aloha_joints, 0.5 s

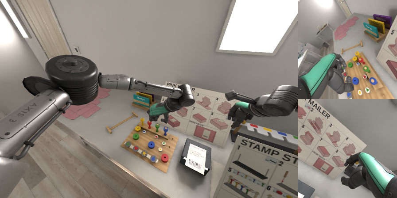R joints 101 77 -99 121 56 -70 69, 487 -318 214, 1 2 -100, 95 -31 0, 35, tips 15 22 124, 24 72 125, 6 72 125, -10 40 66, -22 39 60. L joints 105 6 -111 83 83 -103 146, 485 22 175, 0 1 -100, -31 -95 -1, 19, tips 17 -23 107, 17 -71 107, 6 -44 75, -10 -40 66, -22 -39 60. Torso joints 299. Base. Head 9 31. Camera 119 5 571, 80 13 -58, 15 -99 -2
[1.831, 0.104, -1.939, 1.455, 1.446, -1.797, 2.553, 0.20, 0.017, -0.023, 0.107, 0.017, -0.071, 0.107, 0.006, -0.044, 0.075, -0.010, -0.040, 0.066, -0.022, -0.039, 0.060, 1.766, 1.347, -1.734, 2.107, 0.980, -1.225, 1.196, 0.36, 0.015, 0.022, 0.124, 0.024, 0.072, 0.125, 0.006, 0.072, 0.125, -0.010, 0.040, 0.066, -0.022, 0.039, 0.060, 0.299, 0.000, 0.000, 0.000, 0.150, 0.549]

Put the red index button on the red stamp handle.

[1.832, 0.102, -1.938, 1.455, 1.447, -1.800, 2.556, 0.21, 0.016, -0.023, 0.106, 0.017, -0.071, 0.107, 0.007, -0.044, 0.075, -0.010, -0.040, 0.066, -0.021, -0.039, 0.060, 1.766, 1.353, -1.734, 2.111, 0.980, -1.223, 1.194, 0.37, 0.015, 0.022, 0.124, 0.024, 0.072, 0.126, 0.006, 0.072, 0.125, -0.010, 0.040, 0.066, -0.021, 0.039, 0.060, 0.299, 0.009, 0.046, -0.092, 0.148, 0.550]
